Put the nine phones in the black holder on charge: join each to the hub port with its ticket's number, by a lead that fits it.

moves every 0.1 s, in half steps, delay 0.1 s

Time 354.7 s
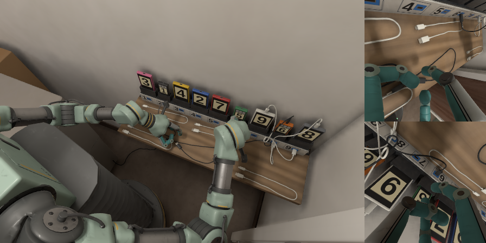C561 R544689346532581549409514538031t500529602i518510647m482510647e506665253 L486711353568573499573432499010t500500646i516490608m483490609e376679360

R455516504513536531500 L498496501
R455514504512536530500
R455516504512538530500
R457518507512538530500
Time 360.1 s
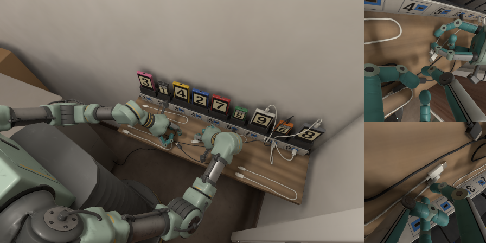C561 R513722354466580549453441565030t500529602i517509647m482510647e493675267 L485711353568573499573432499010t500500646i516490608m483490609e376679360

R494498474497462499500i507499499
R496492482498470501500
R490482489i506499501
R485474496500490500500i502499502
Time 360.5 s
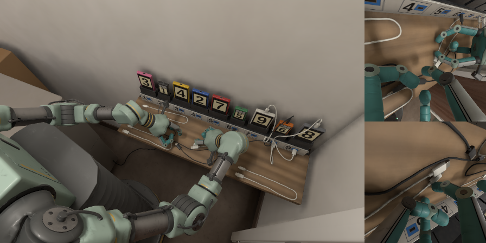C561 R512722351457581541442441556033t500529602i522509646m482510647e495672269 L486711353568573499573432499010t500500646i516490608m483490609e376679360

R477468498i498501502
R470466499i495501501
R470472499
R476478501i497500499
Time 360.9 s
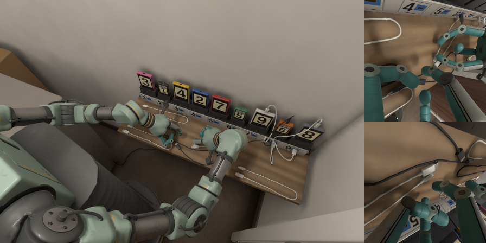C561 R509717350457581541441441555032t500529602i520510647m482510647e496673267 L486711353568573499573432499010t500500646i516490608m483490609e376679360

R484488499
R491492500
hold
hold
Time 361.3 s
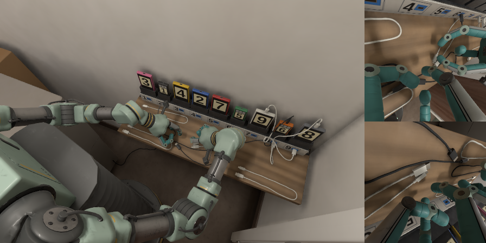C561 R507716350457581540441441555031t500529602i518510647m482510647e496673266 L486711353568573499573432499010t500500646i516490608m483490609e376679360

hold
R493494499499496498500 L485484505e491502504
R489492501499490498500 L469472510
R480486505498480496500 L459464516
R473482509497470495500 L457462516
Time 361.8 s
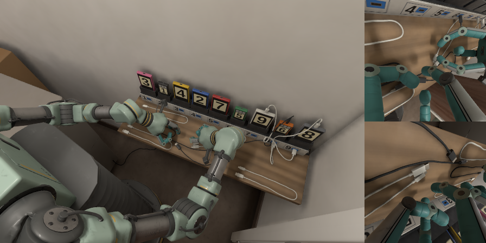C561 R506715351456581538438442553031t500529602i518510647m482510647e496672267 L482708355568573499573432499010t500500646i516490608m483490609e373679362

R463478511497462493500e504484545 L469472513
R460476510497458493500e501482548
R457474512498454492500 L492492502
R459474511498454492500
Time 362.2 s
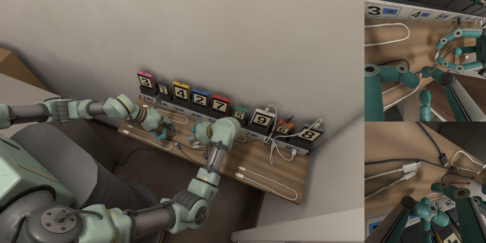C561 R500712352452583526426445538031t500529602i518510647m482510647e497670273 L479705356568573499573432499010t500500646i516490608m483490609e370678364

R459476511497454493500
R460478510497458493500
R469482509497466495500
R478486504498476496500
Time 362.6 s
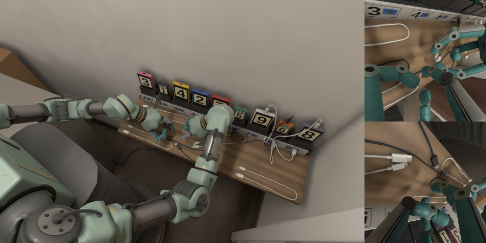C561 R494709354450586513417449520031t500529602i518510647m482510647e498666280 L479705356568573499573432499010t500500646i516490608m483490609e370678364

R486490502
R491494500499494498500
hold
hold
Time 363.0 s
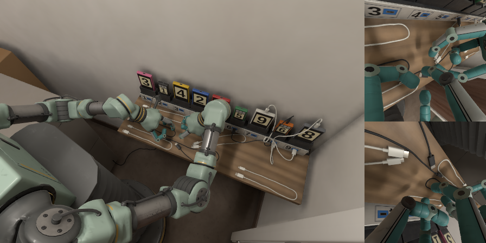C561 R492708354451586510415450515031t500529602i518510647m482510647e498665282 L479705356568573499573432499010t500500646i516490608m483490609e370678364

R497496499
hold
B502498496
B507493483
B514486465
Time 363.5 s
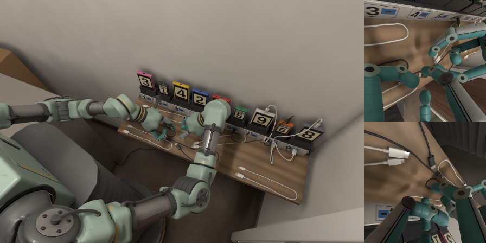C561 R495708352451587511415450517031t500529602i518510647m482510647e499665280 L481704355569573498573431498010t500500646i516490608m483490609e374678365

B520479449
B523475439
B525473435
B524474438
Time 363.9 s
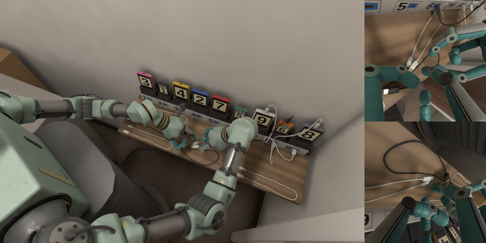C561 R521709334453586519420450531031t500529602i518510647m482510647e513665262 L508705339567573486572432486010t500500646i516490608m483490609e403678367

B520478447
B514484461
B508492479
hold
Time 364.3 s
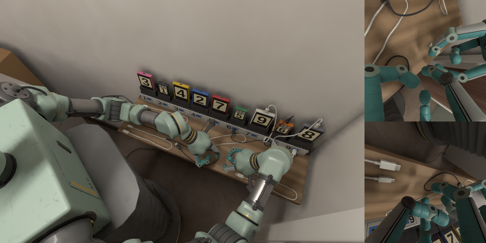C561 R538708317456586525424449541031t500529602i518510647m482510647e520665247 L525705324565573479570432477010t500500646i516490608m483490609e423678365

hold
hold
hold
hold
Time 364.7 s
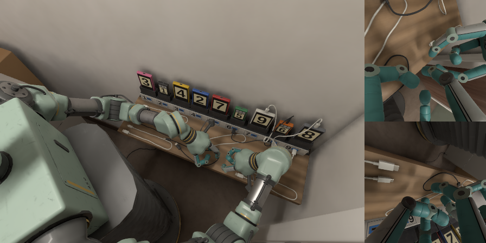C561 R536708319456587524424450541031t500529602i518510647m482510647e520665248 L523704325565573479569432477010t500500646i516490608m483490609e423678365

hold
hold
hold
hold
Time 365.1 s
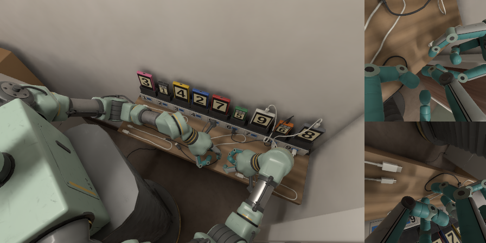C561 R537708318456586525424450541031t500529602i518510647m482510647e520665248 L524705325565573479569432477010t500500646i516490608m483490609e424678365

hold
hold
hold
R508500494500498500500
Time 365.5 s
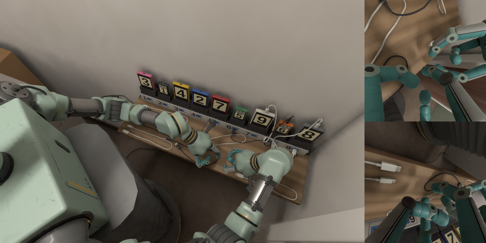C561 R537708318456586524424450541031t500529602i518510647m482510647e520665248 L524705325565573479569432477010t500500646i516490608m483490609e423678365

R520504486500496500500
R543512475499492498500
R565520464498488496500
R578524455498484496500
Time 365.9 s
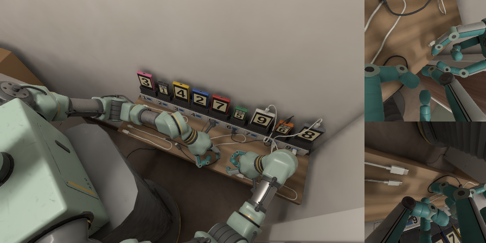C561 R543710315456587523422450538031t500529602i518510647m482510647e521663249 L524705325565573479569432477010t500500646i516490608m483490609e423678365

R578526454499484498500 L499498498
R565520460497486499500 L510504489500496500500
R545514469497490499500 L524514475500490500500
R524506482 L545526456500482500500
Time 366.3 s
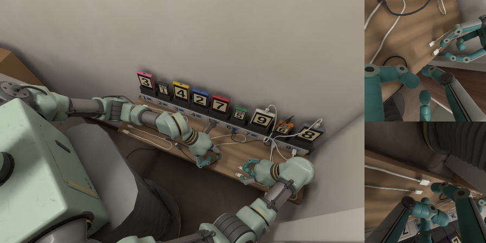C561 R555715308454587518419451532031t500529602i518510647m482510647e525656255 L526706323565573480570432478010t500500646i516490608m483490609e425679363

R509500491 L561536442500476500500
L560536440500476500500
L549530450500480500500e542506417
L530516470
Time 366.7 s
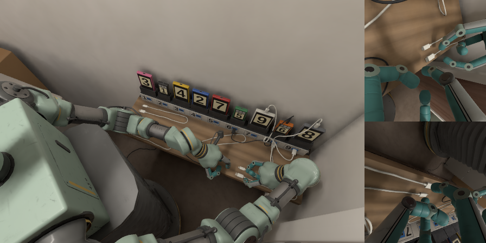C561 R556715307454587517419451531031t500529602i518510647m482510647e526655257 L536712315567573488572432487010t500500646i516490608m483490609e432680350

L514506487
L503500496
hold
hold
